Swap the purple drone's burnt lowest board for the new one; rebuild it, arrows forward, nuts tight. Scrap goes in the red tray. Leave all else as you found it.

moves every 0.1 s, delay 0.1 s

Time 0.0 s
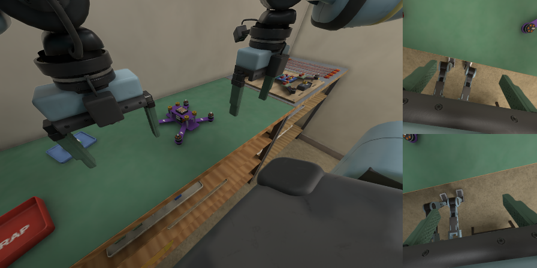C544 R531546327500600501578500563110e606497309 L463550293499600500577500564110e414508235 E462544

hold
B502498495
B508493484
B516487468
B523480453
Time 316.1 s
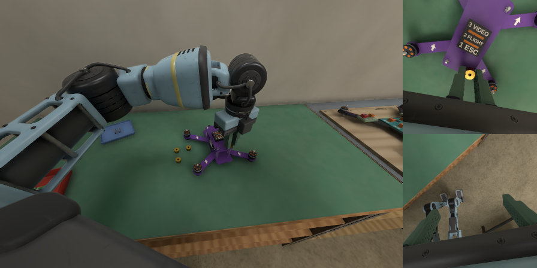C544 R600547257500600501595500468110e626497184 L523581323500600500587500550016e447534317 E519544

L500503500500520500500
hold
hold
L500503500500506500500
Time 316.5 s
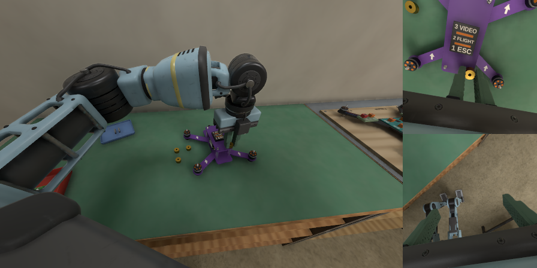C544 R600547257500600501595500468110e626497184 L523581323500600500595500530016e447535317 E519544

L500503500500510500500
hold
L500503500500503500500
hold
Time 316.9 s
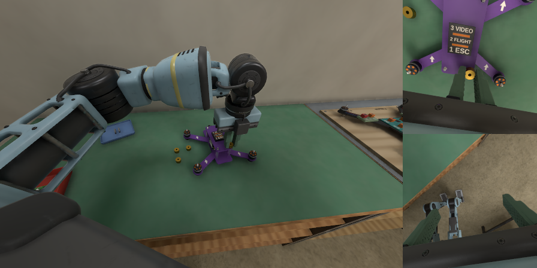C544 R600547257500600501595500468110e626497184 L523581323500600500597500523016e447535317 E519544

hold
L500501500500502500512
L500500500
hold
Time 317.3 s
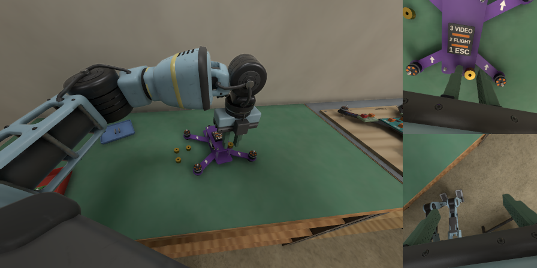C544 R600547257500600501595500468110e626497184 L523581323500600500598500521028e447535317 E519544

hold
hold
hold
L495490501500492500500
L489481502500481500500
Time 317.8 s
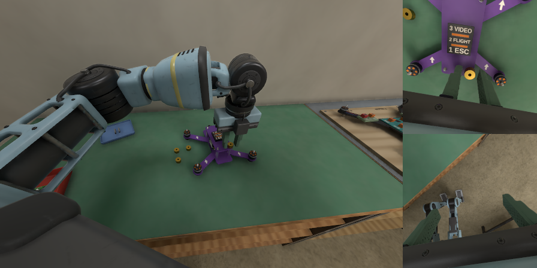C544 R600547257500600501595500468110e626497184 L522579323500600500597500525028e446534317 E519544

L476483503500467500500
L465492505499455501500e466492501
L460497506499449500500e461494501
L460499506500449500500e461497498
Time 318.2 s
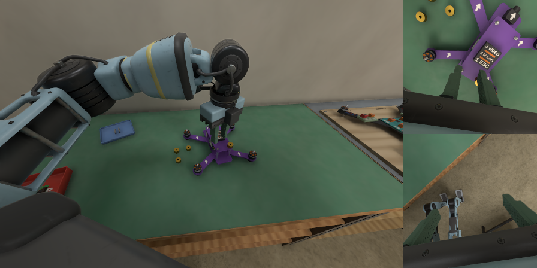C544 R600547257500600501595500468110e626497184 L509574324500600500565499576028e433531317 E519544

L459500506500449501500e462497496
L459500506499448501500
L459500506499448500500
L460501506500449501500
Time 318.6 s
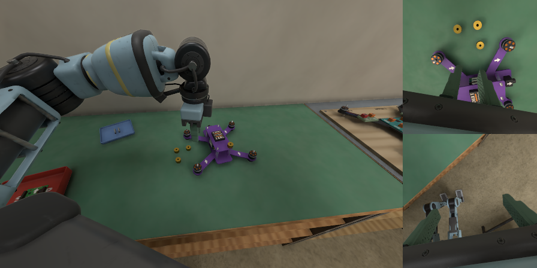C544 R600547257500600501595500468110e626497184 L491574327501600500493500600028e416530314 E519544

L461505505500448501500
L465511505500452501500e468503489
L478524504500468500500e478508493
L492535501500486500500e492513498
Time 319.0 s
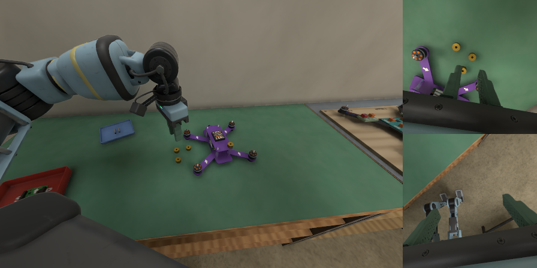C544 R600547257500600501595500468110e626497184 L477580329500600500434500575028e403532310 E519544

L499534500
L501525500
L501512500
L500504500
